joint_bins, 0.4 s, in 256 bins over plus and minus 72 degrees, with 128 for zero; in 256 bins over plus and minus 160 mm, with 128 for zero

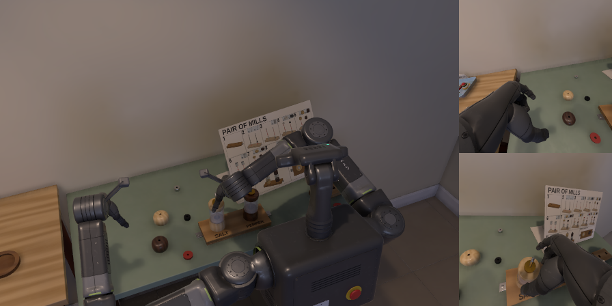R joints 122 -7 -93 102 -107 97 -30, 416 149 160, 22 32 -92, 82 -57 0, 57, tips 15 -1 125, 15 97 125, 6 43 74, -10 40 66, -21 39 60. L joints 108 101 -64 108 101 -83 34, 374 475 254, 11 -38 -92, -96 -29 1, 48, tips 15 -4 124, 15 -89 125, 7 -44 74, -10 -40 66, -22 -39 60. Torso joints 200. Base. Camera -531 452 1164, 73 -27 -63, -36 -93 -2

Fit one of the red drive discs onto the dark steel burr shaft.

142 136 132 133 146 134 132 83 129 139 114 129 114 114 128 128 128 128 128 128 128 128 128 128 128 128 128 128 128 128 125 128 128 128 128 128 128 128 128 128 128 128 128 128 128 128 129 128 128 128
